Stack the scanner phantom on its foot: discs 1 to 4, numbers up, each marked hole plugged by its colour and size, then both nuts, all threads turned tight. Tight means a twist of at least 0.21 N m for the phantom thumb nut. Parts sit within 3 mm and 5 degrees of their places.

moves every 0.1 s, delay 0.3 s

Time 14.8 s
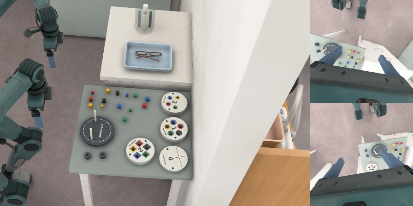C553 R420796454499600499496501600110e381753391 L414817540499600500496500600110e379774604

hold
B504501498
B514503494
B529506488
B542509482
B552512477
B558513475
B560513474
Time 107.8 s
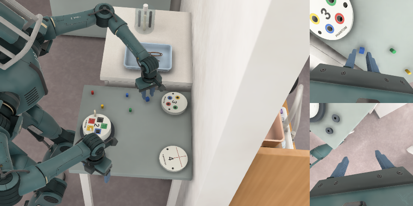C553 R467848422500600500585500448080e410780375 L513876538500600500412500452030e462801589

L499511499500501500481
hold
L500502500500500500500
hold
hold
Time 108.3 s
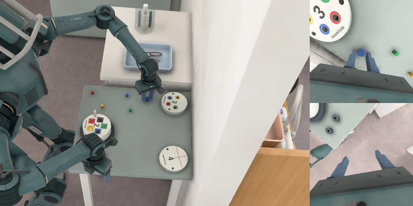C553 R467848422500600500585500448080e410780375 L513880537500600500412500453024e462804588

hold
L499499500500499500495
L497493497500496500500
L492486491500493500500e501489500
L480483477500488500500
L468484465500484500500
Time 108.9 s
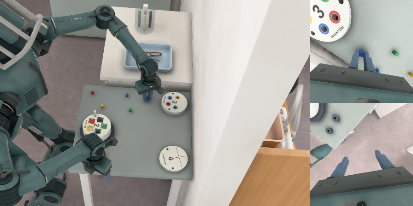C553 R467848422500600500585500448080e410780375 L512880537500600500413500451015e462804588

L462484459500481500500
L461484457500480500500
L461484457500480501500
L460484456499480501500
L461483457499480500500e507486475
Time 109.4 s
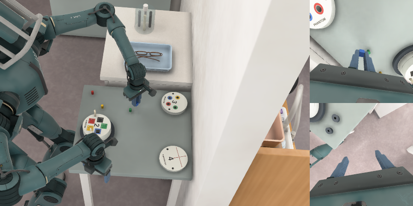C553 R467848422500600500585500448080e410779375 L498871522501600500429501430015e463798586

L461484457500480500500
L460484457500480500500
L461485458500480500500
L465490462499480501500
L471498467499481501500
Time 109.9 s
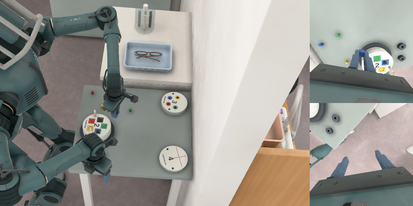C553 R467848422500600500585500448080e410779375 L476862499500600500458500409015e467792573

L482508479499486500500
L492515491500490500500
L498514498
L500508500
L500504500
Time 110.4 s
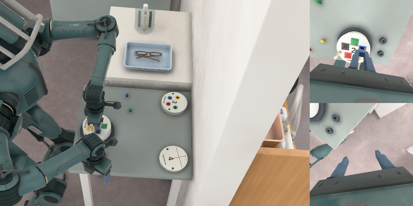C553 R467848422500600500585500448080e410779375 L461861483500600500488500401015e468789556

hold
L500501500
hold
hold
L500502500500499500500
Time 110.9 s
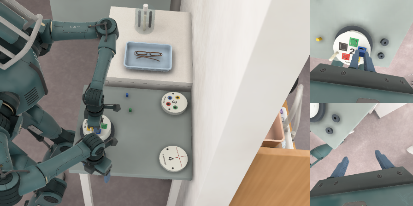C553 R467848422500600500585500448080e410779375 L461864483500600500491500400015e468792555

L500504499
L500505499
L500506500
L500507500
L500507500
L500505500
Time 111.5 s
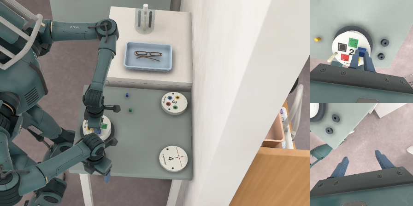C553 R467848422500600500585500448080e410779375 L461866483500600500492500400015e469792555

hold
hold
L500501500500500500510
L500501500500500500507
hold
hold
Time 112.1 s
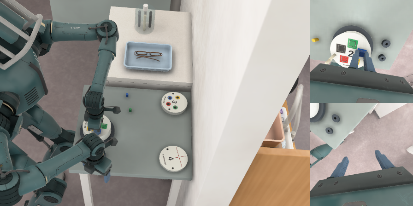C553 R467848422500600500585500448080e410779375 L461868483500600500492500400015e469794554

L504498502500499499500
L510493506501499496500
L524492514501498493540
L541497524501497491540
L554502531501496489540
